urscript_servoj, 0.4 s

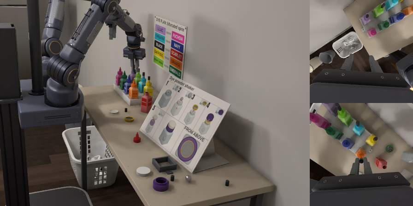R joints -35 44 -3 87 -17 52 -2, 486 50 1040, 13 11 -99, 69 -72 1, 12. L joints 22 18 11 77 -23 82 -44, 464 399 1152, 0 0 -100, -58 -82 0, 49. Torso joints 583. Base. Camera -195 -1739 1582, 39 85 -36, 92 -39 6
servoj([-0.6108, 0.7619, -0.0585, 1.5134, -0.2882, 0.9050, -0.0360]) # right
rq_move(226) # right
servoj([0.3903, 0.3180, 0.1985, 1.3425, -0.4092, 1.4282, -0.7720]) # left
rq_move(142) # left
set_torso([0.583])
set_base([0.000, 0.000, 0.0000])

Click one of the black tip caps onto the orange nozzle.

servoj([-0.6049, 0.7790, -0.0491, 1.5146, -0.2870, 0.8929, -0.0504]) # right
rq_move(255) # right
set_base([0.000, 0.000, -0.0001])
